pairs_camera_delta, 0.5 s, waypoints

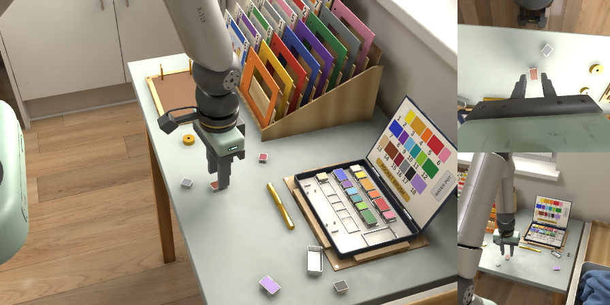R -18 38 984, 0 74 67, -45 -60 66, 30. Base. Camera 726, 0 -74 -67

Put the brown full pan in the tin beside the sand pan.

position x=+0 y=+16 z=+12 rotation rx=+0.0 ry=-0.1 rz=-0.1 | base forward=+0 left=+0 turn_left=+0.0
